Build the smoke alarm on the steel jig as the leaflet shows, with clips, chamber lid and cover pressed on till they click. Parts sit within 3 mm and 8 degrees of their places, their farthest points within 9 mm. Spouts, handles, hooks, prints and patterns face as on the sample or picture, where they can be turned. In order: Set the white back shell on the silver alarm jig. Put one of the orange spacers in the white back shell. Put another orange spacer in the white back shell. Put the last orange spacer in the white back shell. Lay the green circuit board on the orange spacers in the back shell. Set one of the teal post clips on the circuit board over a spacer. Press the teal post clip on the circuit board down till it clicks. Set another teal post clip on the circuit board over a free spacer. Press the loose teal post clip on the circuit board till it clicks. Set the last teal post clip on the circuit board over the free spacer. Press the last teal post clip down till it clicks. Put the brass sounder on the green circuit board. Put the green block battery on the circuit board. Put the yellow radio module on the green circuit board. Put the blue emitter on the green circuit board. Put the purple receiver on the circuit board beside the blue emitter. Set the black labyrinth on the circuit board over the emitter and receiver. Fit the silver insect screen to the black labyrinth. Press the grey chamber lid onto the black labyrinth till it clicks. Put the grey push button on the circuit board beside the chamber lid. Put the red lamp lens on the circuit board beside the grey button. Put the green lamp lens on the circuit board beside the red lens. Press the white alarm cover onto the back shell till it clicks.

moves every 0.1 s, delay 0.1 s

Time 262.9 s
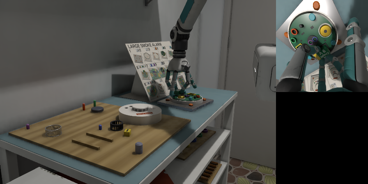C513 R547566542501600500425500566025t500479647i600468640m512516646r488516646l400467640e571440466

R500504499
R500505499
R500508499
Rm500488495
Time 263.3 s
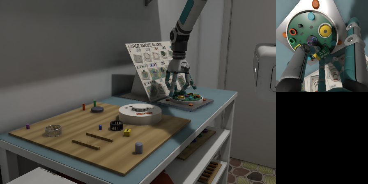C513 R547567543501600500425500566024t500479646i600468640m512515646r488516646l400467640e570441467

R500505499
R500505499
hold
Rt500513494m499493497r500494498
R501502499t500504498m500497499r500498499
R501500498t500499500m501500500r500501500
R501499498m501500500r499500500
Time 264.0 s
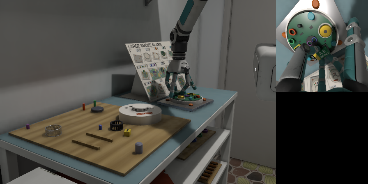C513 R547568543501600500425500566025t500478647i600468640m512516646r488516646l400467640e570441467

Rt500499500m501500500r499500500
Rm501501500r499501500
Rt500498500m502502500r497502500
R501493499t500498499m503502500
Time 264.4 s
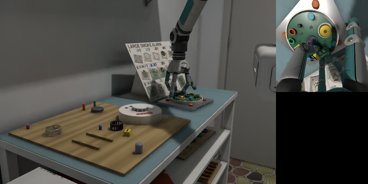C513 R547568542501600500425500566028t500476647i600468640m512517645r488517646l400467640e570441467

R500487496t500499499m502501500r498501500
R494482485500503500500t500497500i502499498m503503500r498503500l498499498
R486482471500506500500t500494501i507498494m504507501r496507501l494498495
R480486459500509500500t500492500i510497492m505509501r495509501l495499496
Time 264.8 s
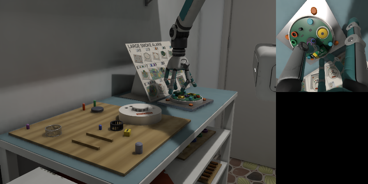C513 R545563538500600500427500569034t500473646i600468640m515519645r485519646l400467640e570437464

R476492451500512500500i510497492l488497490
R475496449500513500500i508497494r497504500l490497492
R476498449500513500500t500498500
R476499449499513500500m501501500l495498496
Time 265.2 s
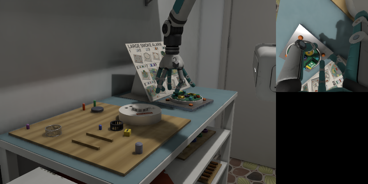C513 R535560518501600500440500580051t500466646i611464631m519527646r480527646l394466636e565425454

R476499449499513501500i501500499l496499497
R475499449500513501500l496499496
R476499449500513500500l496499496
R476499449499513500500i502499498
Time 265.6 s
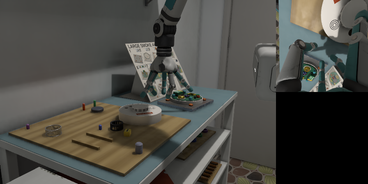C513 R524560496500600501457500590053t500465646i611464631m520528646r480527646l391465633e560418444

R476499449499513501500
R475499449500513501500
R476499450500513500500
R476499450499513500500
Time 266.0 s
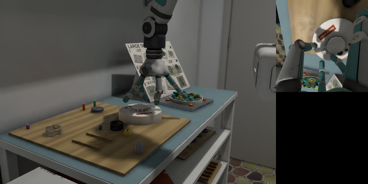C513 R513560474500600501476499597053t500465646i613463629m520528646r480528646l391465633e554413434

R476499450499513501500
R476500450499513501500
R476500450500513500500
R476502450500513500500
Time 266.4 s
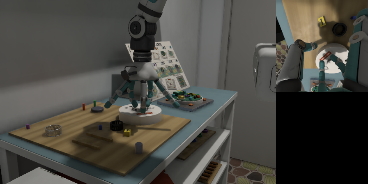C513 R503560452500600500495500600053t500465646i613463629m520528646r480528646l391465633e549411423

R477506452499512501500
R481511461499511501500
R486514471499509501500
R493514483499505500500
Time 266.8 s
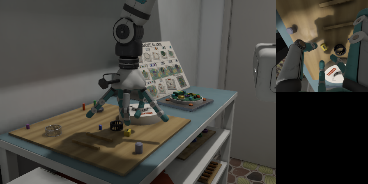C513 R493563434500600501512499599053t500465646i613463629m520528646r480528646l391465633e542412414

R498511493500502500500
R500506499500501501500
hold
hold
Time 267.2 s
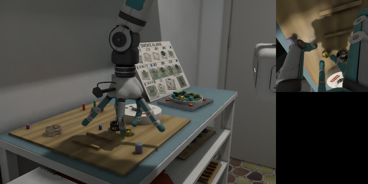C513 R492568430500600500516500599053t500465646i613463629m520528646r480528646l391465633e538415413

hold
hold
R502499501
R502500502
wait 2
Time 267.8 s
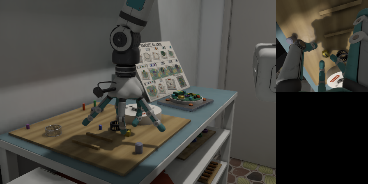C513 R492568431500600500516500599053t500465646i613463629m520528646r480528646l391465633e538415413

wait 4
R501502501
R500506501500501500500
R500510501
R500511500
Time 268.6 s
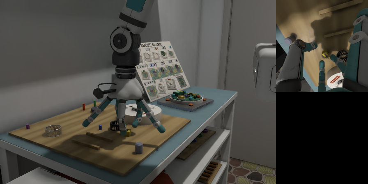C513 R492569431500600500516500599053t500465646i613463629m520528646r480528646l391465633e537416413

R501509500
R502506500
R501503501
hold
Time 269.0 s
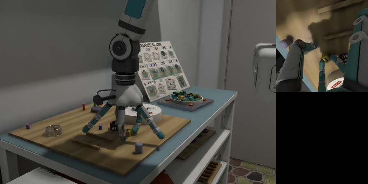C513 R492573431500600500517500599053t500465646i613463629m520528646r480528646l391465633e534419414

hold
Rt500501500m499499500r501499500
Rt500505500m497496500r503497500
hold
Rt500505500m497496500r502496500
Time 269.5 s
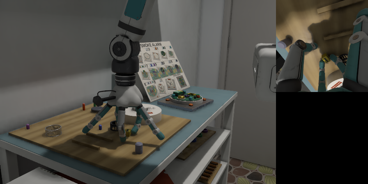C513 R492574431500600500517500599048t500468646i613463629m519526647r481526646l391465633e534420415

Rt500505500m497496500r502496500
Rr502496500
Rt500502499i499500501m499498499r501499499l497499497
Rt500501499i498501502m499499499r501499499l499499499
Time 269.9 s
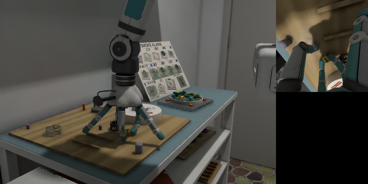C513 R492574431500600500517500599038t500474646i613463629m516522647r483522646l391465633e534420415

Rt500502499i497501503m498498499r502499499
Rl500500499
Rt500501500i498501502
Rr501499500
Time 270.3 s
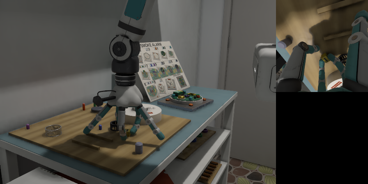C513 R492574431500600500517500599036t500475645i610464632m516520646r484521646l391465633e534420415

Rl499500499
R502498500i499500501m499500500
R502494500
R505490500
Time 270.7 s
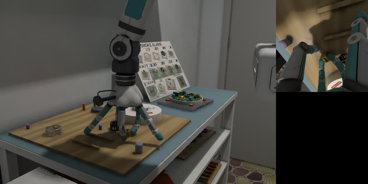C513 R492573431500600500517500599035t500475646i609465633m516520646r484521646l395466636e534419414

R516489501
R528491502500501500500
R535496502
R536501501500501500500
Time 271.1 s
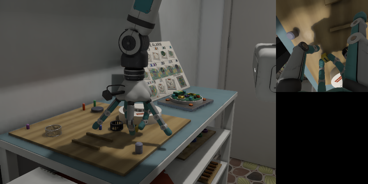C513 R500570431500600500517500598036t500475646i609464633m516520646r484521646l395466636e539415414

R527506501
R516509501
R507508501
R503505500
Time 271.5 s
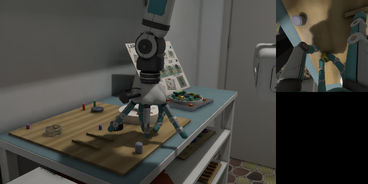C513 R510573432500600500518500598036t500475646i609464633m516520646r484521646l395466636e541414416

R501502500
hold
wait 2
Rt500499500m499500500r501501500l498499498
Rt500496501i502500498m501503500r499503500l495498495
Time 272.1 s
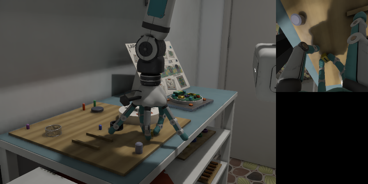C513 R510574432500600500518500598036t500475646i609464633m516520646r484521646l395466636e540415417

Rt500492501i504499497m504506500r497506500l494498494
Rt500492501m504507500r496506500
hold
Rt500497500l494498495
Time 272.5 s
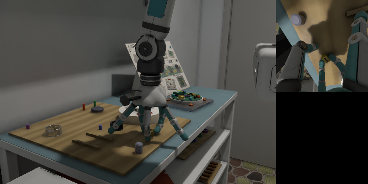C513 R510574432500600500518500598047t500468647i610464632m518525646r481525646l394466635e540415417

Rl494498495
Ri501500499l494498495
R501496500
R501491500
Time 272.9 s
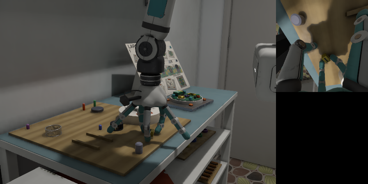C513 R510574432500600500518500598053t500466647i612464630m520528646r480528646l389464631e540415417

R501488500
R502488500500498500500
R501489501500493500500
R501492501500487500500
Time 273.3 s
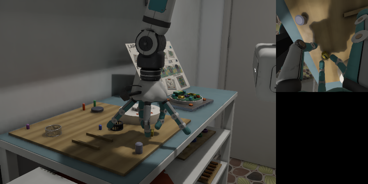C513 R510570432500600500517500599053t500466647i613464629m520528646r480528646l389464631e543412415

R501494500499483500500
R501495500499481500500
R501496501500481500500
R501496501500481500500
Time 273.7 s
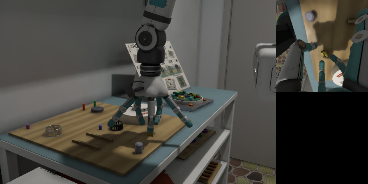C513 R510567432500600500494500600053t500466647i613464629m520528646r480528646l389464631e545410415

R501495501500482500500
R502495502500482500500
R502495502500481500500
R501496502500481500500
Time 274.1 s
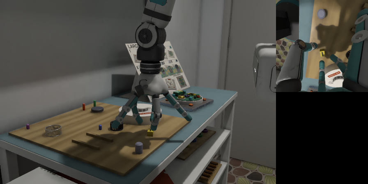C513 R510565432500600500466500594053t500466647i613464629m520528646r480528646l389464631e546409414

R501497503500482500500
R502497504500482500500
R502497504500481500500t500503500m498498500r502498500
R502498504500481500500t500507500m496495500r504495500
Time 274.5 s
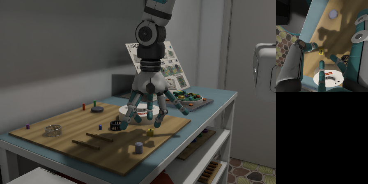C513 R510564433500600500441500581053t500466647i613464629m520528646r480528646l389464631e548408414

R501499505500482500500t500510500m494492500r506493500
R501500505500482500500t500501500m500499500r501500500
R502501504500481500500t500502499i497501503m499498499r501499499l501500500
R502501504500481500500t500502500i500499500m499499500r501499500l499500498
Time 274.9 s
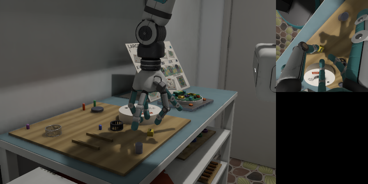C513 R510564435500600500421500562039t500473647i613464629m516522647r484523646l389464631e548409415

R502501504500482500500t500505500m498497500r502497500
R501502503500482500500i501499499
R501503503500482501500m498497500r502497500
R501503502500482501500t500502500m499499500r500499500
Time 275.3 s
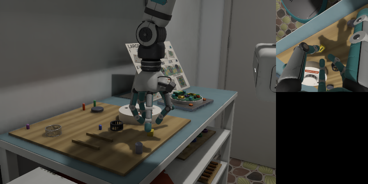C513 R510565437501600500407500537035t500476646i613463629m515521646r485522646l391465633e547409416

R501503502500487500500t500502499i498501502m499499499l498499498
R501504501500494500500t500501500i500501500m499499500r501499500l496498496
R501504501t500501500i500501500m499499500r501499500l496499497
Rt500501500i499501501l498499498
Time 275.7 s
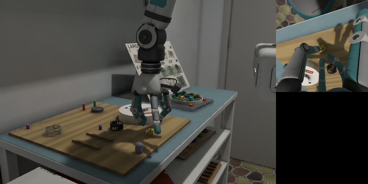C513 R510566437500600500402500519031t500478646i612464630m514519646r485520646l392465633e546411418

Rt500499500i501499499l496499497
Rr501499500
hold
hold
hold
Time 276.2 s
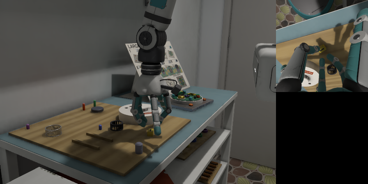C513 R510567437500600500402500519030t500477646i613463629m513519646r487519646l388464630e546411418

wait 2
R502503500500499500500
R502507499500498500500
R501511500500498500500
R501512500
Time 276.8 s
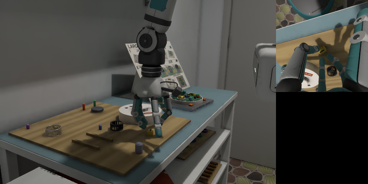C513 R511569437500600500401500517030t500477646i613463629m513519646r487519646l388464630e545412418

R501510500
R501507500
hold
hold
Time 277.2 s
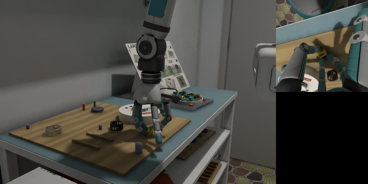C513 R511574437500600500401500517030t500477646i613463629m513519646r487519646l388464630e541415420

Rt500501500m500499500r500499500
Rt500504500m498497500r502497500
hold
Rt500504500m498497500r502497500
Rt500504500m497496500r502497500
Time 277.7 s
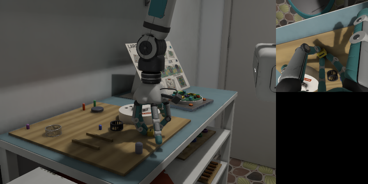C513 R510573437500600500401500517025t500480646i613463629m512517646r488517646l388464630e541415420

Rt500504500r502497500
Rt500504500m497496500r502497500
Rt500499500m501500500r501498500
Rt500505497i499501501m497496497r502497498l500500499
